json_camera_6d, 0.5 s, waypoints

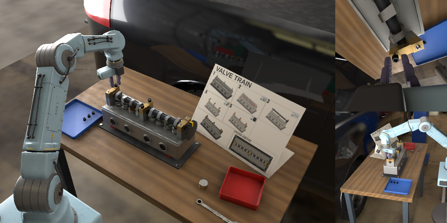R -217 -126 1458, 1 77 64, -79 40 -46, 21. Base. Camera 1030, 0 -77 -64
{"arm": {"position": [-0.217, -0.126, 1.458], "rotation": [0.608, 0.502, -0.615, -0.794, 0.395, -0.462], "gripper": 0.021}, "base": [0.000, 0.000, 0.000]}

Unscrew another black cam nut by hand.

{"arm": {"position": [-0.217, -0.121, 1.451], "rotation": [-0.263, 0.622, -0.737, -0.965, -0.162, 0.207], "gripper": 0.021}, "base": [0.000, -0.001, 0.000]}
